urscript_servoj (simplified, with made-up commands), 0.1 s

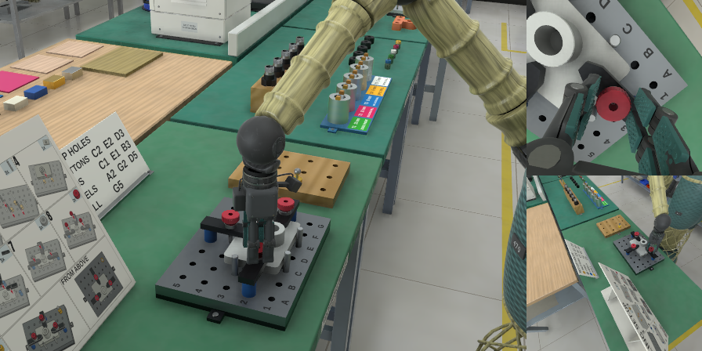R joints 137 9 40 97 -38 -58 42, 734 23 115, 0 -1 -100, -13 99 -1, 44. Torso joints 583. Base. Camera 780 1008 815, -5 -88 -48, -100 4 3
servoj([2.3928, 0.1580, 0.6902, 1.6855, -0.6658, -1.0196, 0.7273])
rq_move(156)
set_torso([0.583])
set_base([0.000, 0.000, 0.0000])

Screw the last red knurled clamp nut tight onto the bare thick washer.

servoj([2.3351, 0.2200, 0.7809, 1.6823, -0.7688, -1.0815, 0.3442])
set_base([0.000, 0.000, -0.0001])
